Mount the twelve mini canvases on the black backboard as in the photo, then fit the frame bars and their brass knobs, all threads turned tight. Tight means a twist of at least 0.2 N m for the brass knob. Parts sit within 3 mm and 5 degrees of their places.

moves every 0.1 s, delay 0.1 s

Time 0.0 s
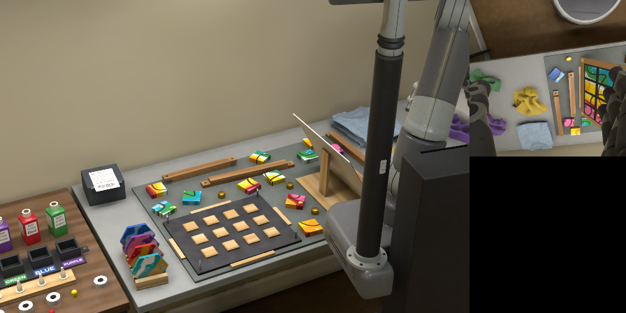C532 R649742711500600500403500474152t500408676i530590678m500590678r470590678e622640622

hold
Ri500503499r500503499
Ri500513494r500513494
Ri500520490r500520490
Ri500528482r500528482
Ri500522485r500522485
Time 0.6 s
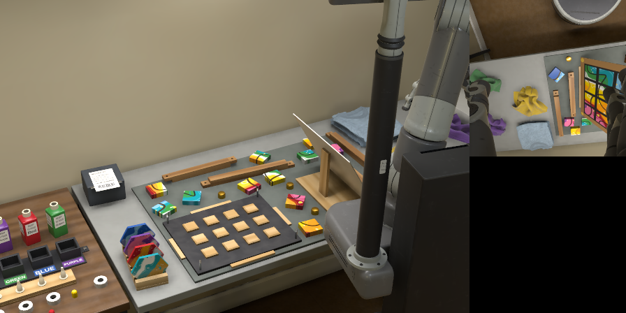C532 R649742711500600500403500474152t500408676i530605671m500590678r470605671e622640622

Ri500515489r500515489
Ri500507494r500507494
hold
Rt500501500i500501499m500499500r500501499
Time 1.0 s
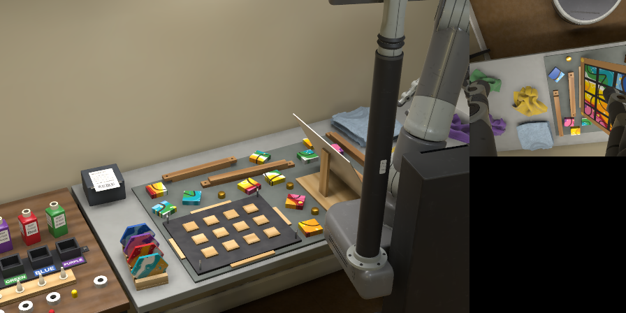C532 R649742711500600500403500474152t500407676i530623659m500590678r470623659e622640622

R494502500t500509500m500491500
R484506501t500512500m500488500
R472509502t500511500m500489500
R463511502t500509499m500490499
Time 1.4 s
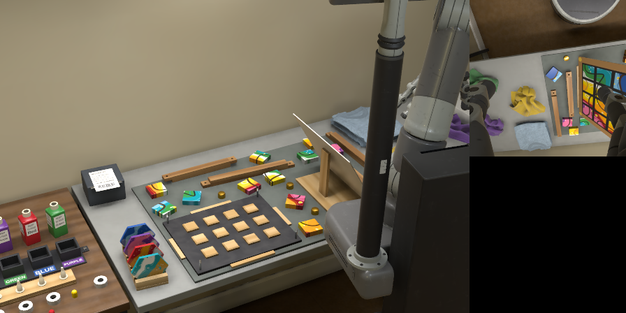C532 R646744711500600500403500474144t500415677i530622659m500582679r470622659e621640622

R455513503t500508499m500489499
R446514503t500507500m500489500
R441513503t500507500m500488500
R439511502t500507500m500488500
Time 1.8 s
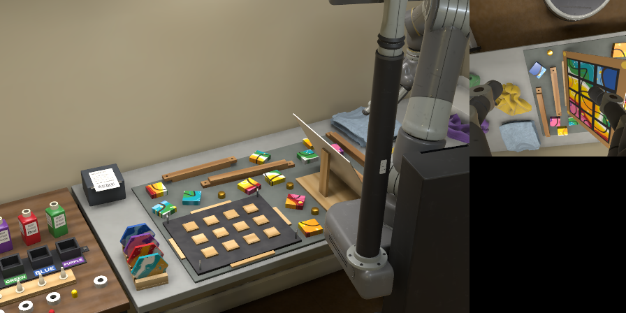C532 R623750713500600500403500474118t500425676i530623659m500567678r470623659e616639624

R439510502500501501500t500508500m500488500
R440509503500503501500t500508500m500488500
R440509503500504500500t500508500m500488500
R440510503500504501500t500509500m500490500e499506519
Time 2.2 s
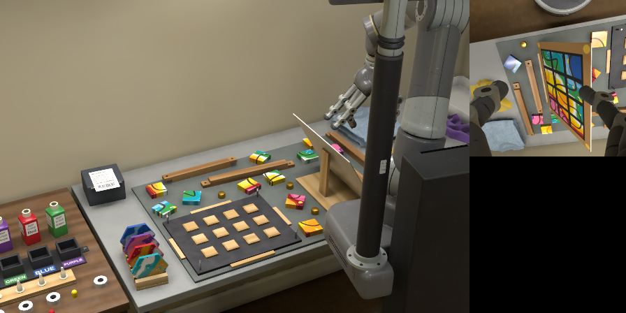C532 R595755714501600500403501478096t500434676i530623659m500553678r470623659e613640628

R440510503501505501500t500509500m500495500e499507523
R440511503501506501500t500510500m500496500
R440513504500505501500t500510500m500498500
R440515505500505501500t500510500
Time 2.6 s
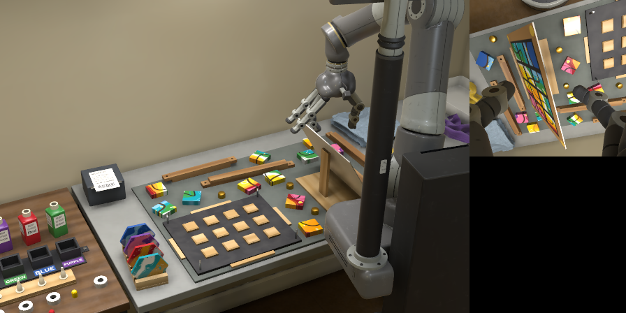C532 R568760716501600500401501486079t500443676i530623659m500545678r470623659e612643639

R441518505500506501500t500499500m500499500
R443520505501506501500t500502499i500501499m500492499r500501499
R445523507501506501500t500504500i500502498m500499500r500502498
R446526508501506501500t500504500m500501500
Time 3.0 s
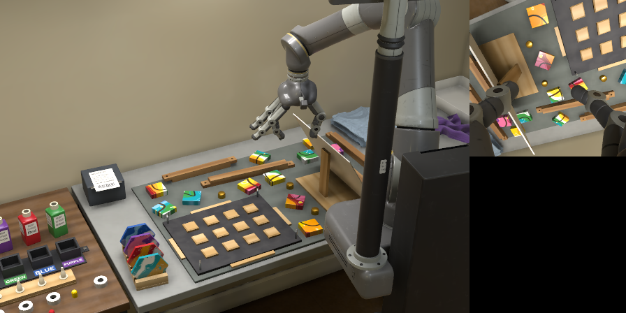C532 R542768718500600500400500495070t500448676i530622659m500541678r470622659e603650655

R447529509501505501500t500505500
R448530509501505500500i500504497r500504497
R449532510500505500500
R449533510501505501500i500502498r500502498e466536525
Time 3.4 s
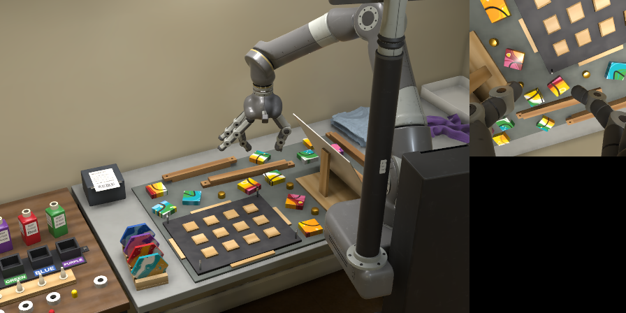C532 R518781722501600499400501503068t500453676i530623658m500544678r470623658e589662669

R450533511501504501500e465537521
R451532511501502501500e462539516
R449532511501501501500
R449532510
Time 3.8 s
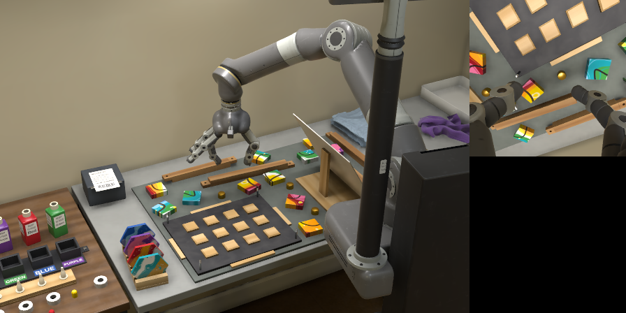C532 R498794726501600499400501508067t500453676i530625657m500544678r470625657e571680679

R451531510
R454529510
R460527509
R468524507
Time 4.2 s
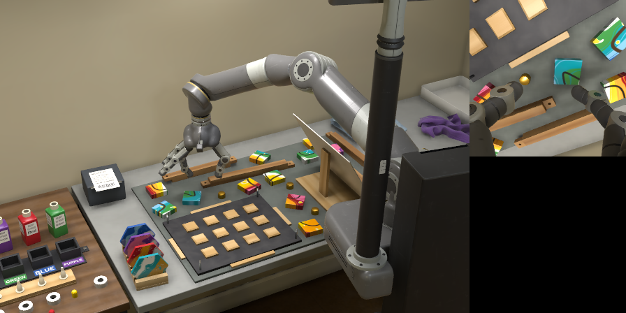C532 R473809730501600499400501509067t500453676i530625657m500544678r470625657e551702681

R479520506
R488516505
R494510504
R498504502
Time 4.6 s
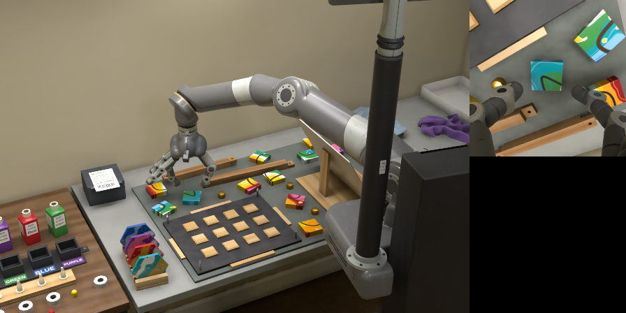C532 R464818732501600499400501509067t500453676i530625657m500544678r470625657e541718678

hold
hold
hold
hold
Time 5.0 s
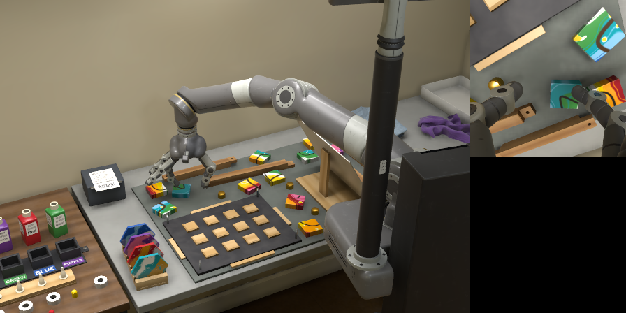C532 R464819732500600500400500509067t500453676i530625657m500544678r470625657e540719678

R505492502
R512485504500498500500
R521484507500493500500
R530487510500487500500
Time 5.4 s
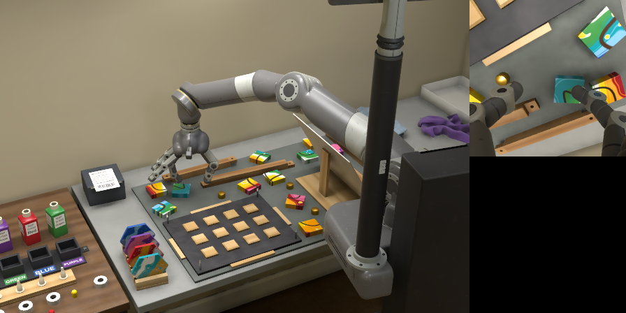C532 R467814733500600500400500506067t500453676i530625657m500544678r470625657e543715679

R539490513500479500500
R546493515499473500500e539479517
R549497516499470500500
R549500517500470500500
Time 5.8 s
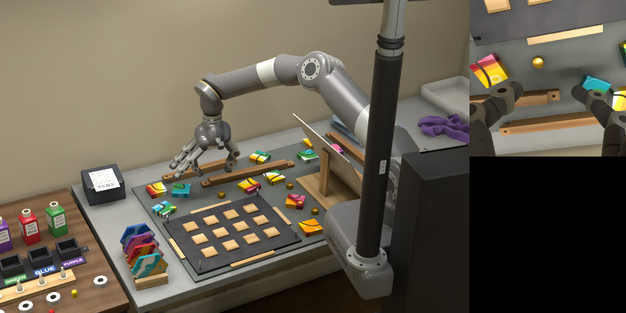C532 R483811738500600500403500477067t500453676i530625657m500544678r470625657e557704685

R546502516500473500500
R542504514499477500500
R534509511499484499500
R524513508500492499500
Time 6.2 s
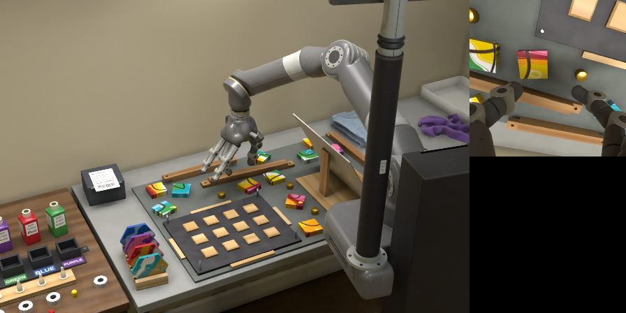C532 R506812746499600500423499436067t500453676i530625657m500544678r470625657e573699690

R513515504500497500500
R505513502
R501508501
hold
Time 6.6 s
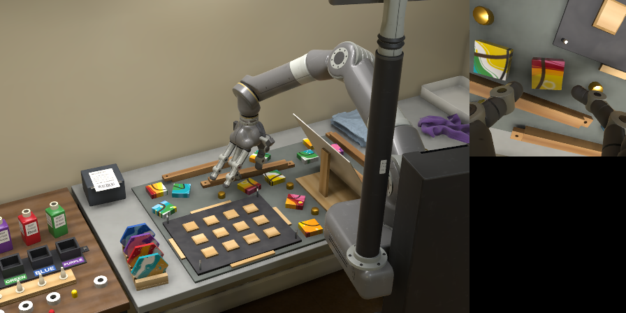C532 R511818748499600500426499432067t500453676i530625657m500544678r470625657e577701692

hold
hold
R501504499
R501508498
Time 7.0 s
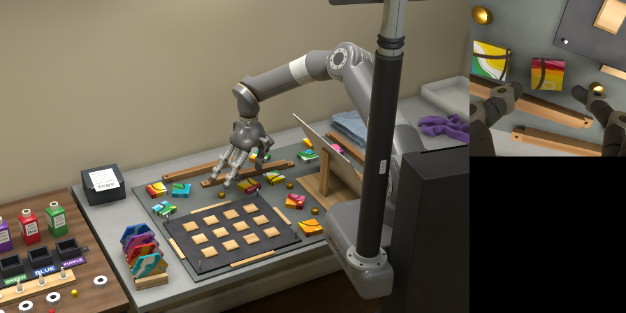C532 R511818748499600500426499432067t500453676i530625657m500544678r470625657e577701692

R501512499
R501514499
R501515499
R500513499e500509503
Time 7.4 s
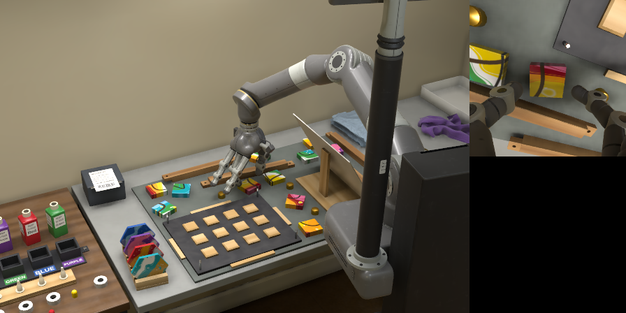C532 R511823747500600500426499433067t500453676i530625657m500544678r470625657e577704693

R500509500501500499500e500507502
R500506500e499504501
R500503500500500500500e500502500
hold
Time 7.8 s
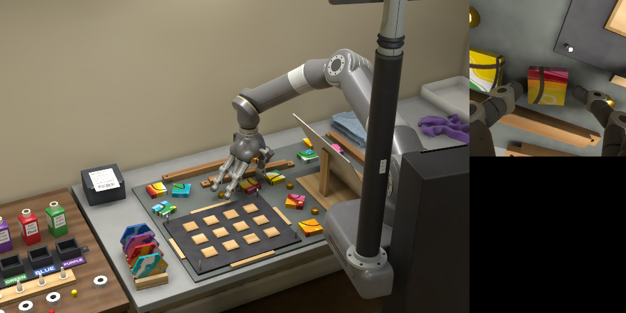C532 R511828747501600500426501433067t500453676i530625657m500544678r470625657e576707694

hold
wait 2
R500501500
R500502500
R500502500
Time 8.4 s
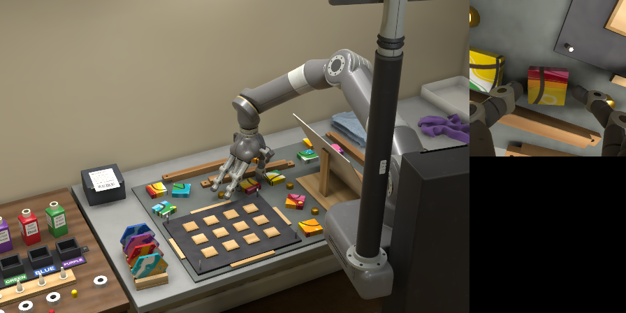C532 R511828747500600500426500433067t500453676i530625657m500544678r470625657e576707694

R500502500
R500502500
R500502500
R500502499
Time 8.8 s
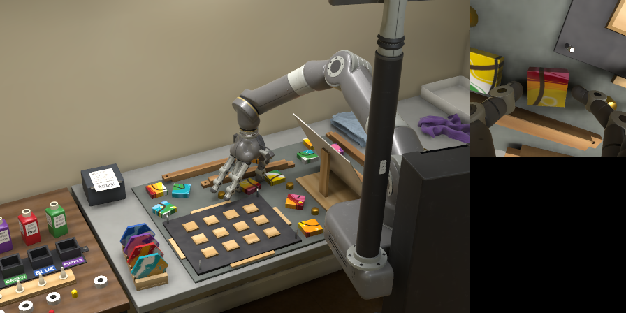C532 R511829747500600500426500433067t500453676i530625657m500544678r470625657e576708694

R500502499
R500502500
R500502500
R500502500
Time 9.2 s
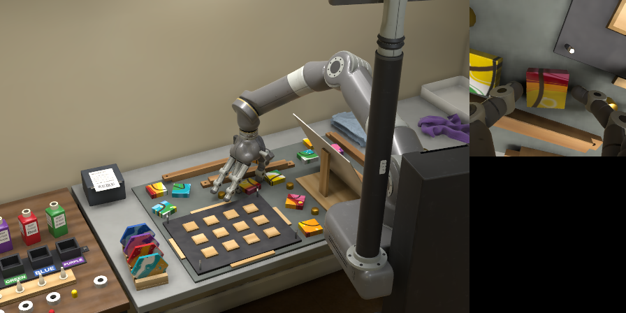C532 R511830747500600500426500433067t500453676i530625657m500544678r470625657e576709694

R500502500
R501503500
hold
R500504500
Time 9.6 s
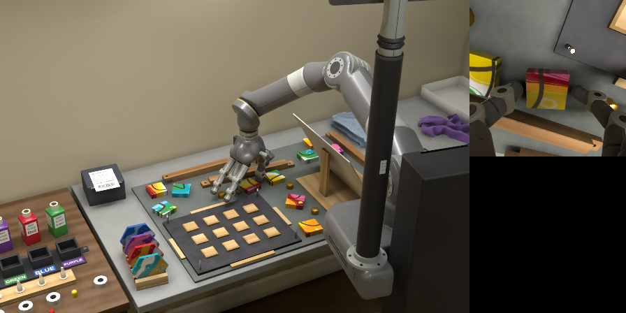C532 R511831747500600500426500432067t500453676i530625657m500544678r470625657e576709694

R500505500
R500500500500500500500
Rm500500501
hold
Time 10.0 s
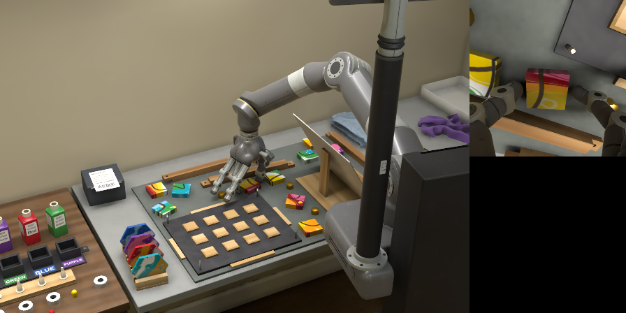C532 R511831747500600500426500432067t500453676i530625657m500544678r470625657e576709694

hold
hold
hold
R501499499
R501498499
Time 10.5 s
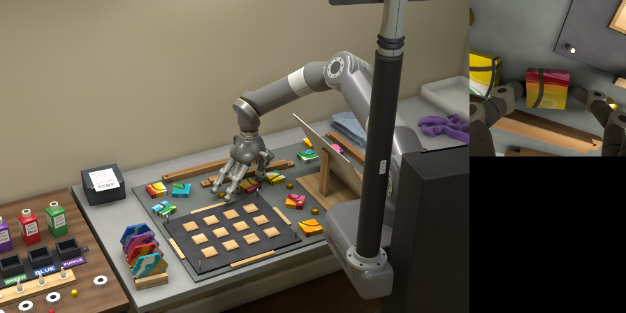C532 R511831747500600500426500433067t500453676i530625657m500544678r470625657e576709694

hold
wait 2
Rt500510500m500493500
hold
Rm500493500
